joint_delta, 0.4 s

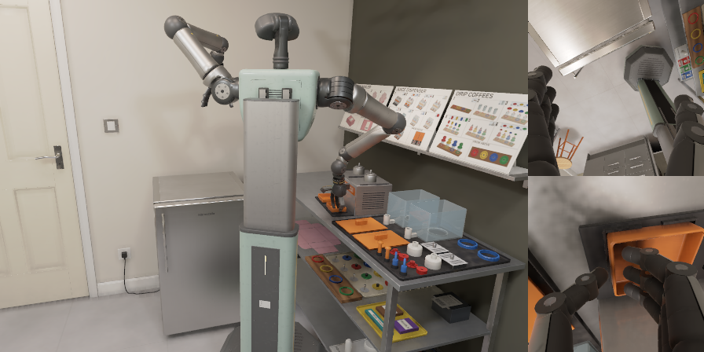R joints 60 49 -111 104 -43 -41 112, 415 -258 48, 23 -7 -97, 90 39 18, 16, tips 0 -18 144, 23 15 147, 0 15 146, -23 15 146. L joints 1 137 9 121 -69 44 -137, 392 400 564, 0 0 -100, 0 -100 0, 126, tips 0 76 145, 23 -74 147, 0 -74 147, -23 -74 147. Torso joints 935. Base. Camera -1451 -299 728, 94 23 -27, 24 -97 1

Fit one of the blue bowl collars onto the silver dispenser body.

R518507495522479500521499t500500500i500500500m500500500r500501500 L499499500501501499501500 B500500500
